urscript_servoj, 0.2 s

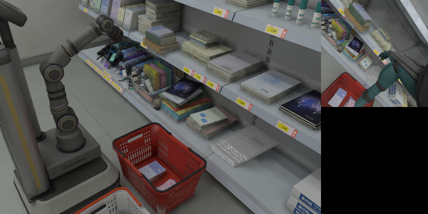R joints 10 -10 4 75 4 76 -6, 426 -15 773, 4 -1 -100, 100 -1 4, 81, tips 13 -28 93, 17 106 93, 4 106 94. Torso joints 9. Base. Camera -286 -1194 1378, 51 65 -56, 79 -62 0
servoj([0.1793, -0.1759, 0.0638, 1.3065, 0.0712, 1.3276, -0.1005])
rq_move(0)
set_thumb([0.013, -0.028, 0.093])
set_index([0.017, 0.106, 0.093])
set_middle([0.004, 0.106, 0.094])
set_torso([0.009])
set_base([0.000, 0.000, 0.0000])

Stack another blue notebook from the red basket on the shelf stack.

servoj([0.1793, -0.1760, 0.0643, 1.3066, 0.0701, 1.3276, -0.1000])
set_thumb([0.012, -0.028, 0.093])
set_base([0.000, -0.019, 0.0002])
